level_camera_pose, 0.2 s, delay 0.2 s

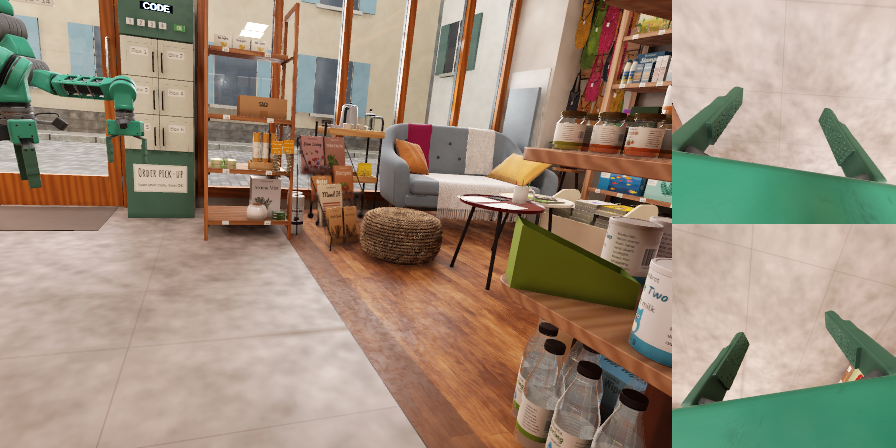R -721 189 956, 5 100 6, 71 1 -71, 104. L -745 192 1467, 4 100 -3, -99 3 -11, 104. Base. Camera 380, 2 24 97, 100 -8 0
R320547489505600506571501429104 L314548617504600497401503489104 B500500500

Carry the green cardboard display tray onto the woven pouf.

B552506477
